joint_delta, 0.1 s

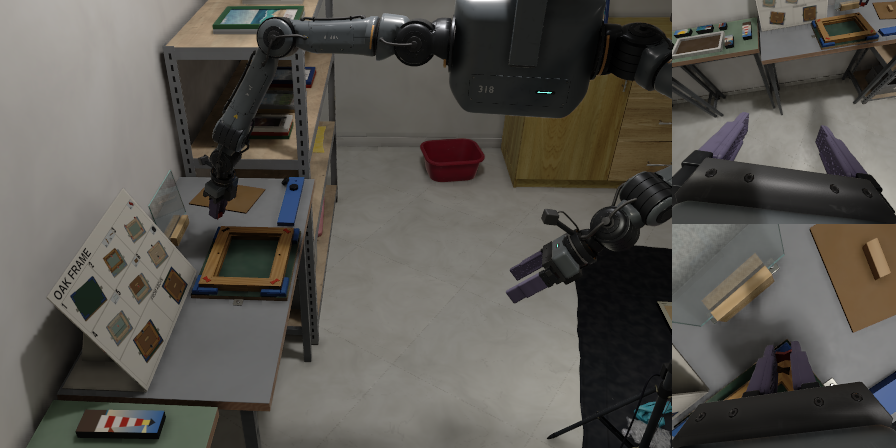R joints 12 95 -86 73 -21 3 13, 82 -807 71, -11 -29 -95, -94 34 0, 22. L joints 77 40 -92 96 -38 13 -136, 522 16 271, 6 -74 -67, -97 11 -22, 94. Torso joints 607. Base. Camera 1530 -115 1061, -81 -19 -56, -21 98 -2

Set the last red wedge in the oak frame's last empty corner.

R536504545541385469614478 B500500500
